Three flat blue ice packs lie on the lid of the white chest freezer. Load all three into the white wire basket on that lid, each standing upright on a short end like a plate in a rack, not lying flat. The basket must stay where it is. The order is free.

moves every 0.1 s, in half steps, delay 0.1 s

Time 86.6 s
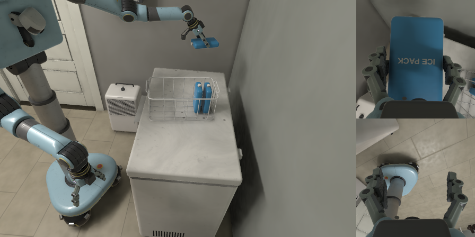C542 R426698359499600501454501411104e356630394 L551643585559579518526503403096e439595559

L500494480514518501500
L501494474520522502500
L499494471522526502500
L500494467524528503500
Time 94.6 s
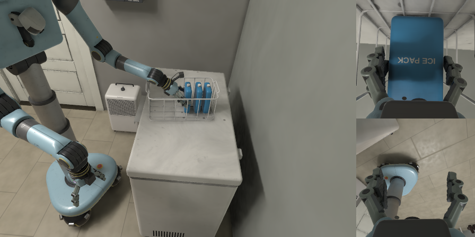C542 R426698359499600501454501411104e356630394 L525686497579562504495499600101e407635522

L494500501
L486500499
L478486500
L474466499
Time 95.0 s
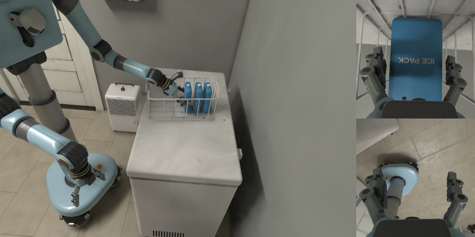C542 R426698359499600501454501411104e356630394 L523686497579562504495499600104e404636523

L478446500500498502500
L482430501499496506500
L484420501
L479418502501498504500
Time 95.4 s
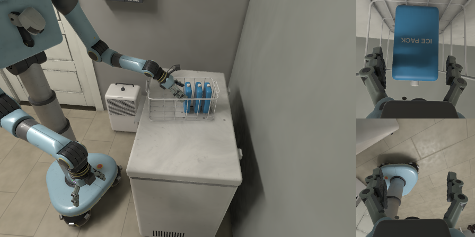C542 R426698359499600501454501411104e356630394 L517670496577564505494500600104e401637526

L479424502500498502500
L485434501500500498500
L492450500501502496500
L498464500501502496500
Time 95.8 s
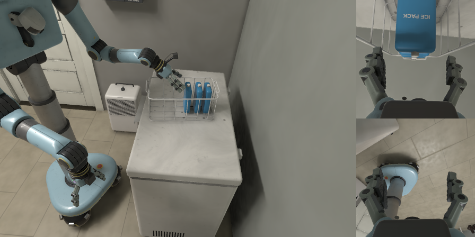C542 R426698359499600501454501411104e356630394 L515659496577563505494500600104e400637529

L500478500501502496500
hold
hold
hold
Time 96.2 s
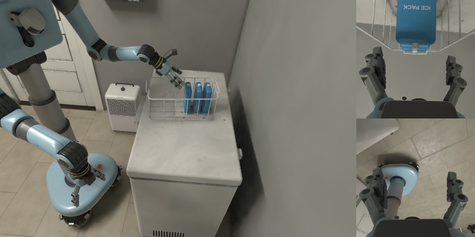C542 R426698359499600501454501411104e356630394 L515656496578562504495499600104e400637529

hold
hold
hold
hold
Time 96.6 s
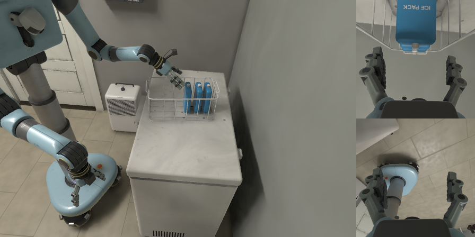C542 R426698359499600501454501411104e356630394 L515656496578562504495499600104e400637529

hold
hold
hold
hold
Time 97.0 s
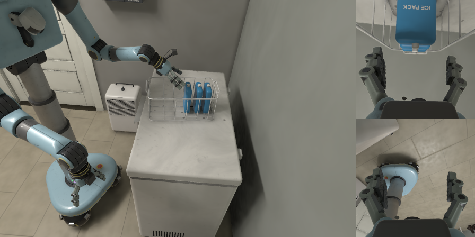C542 R426698359499600501454501411104e356630394 L515656496578562504495499600104e400637529

done
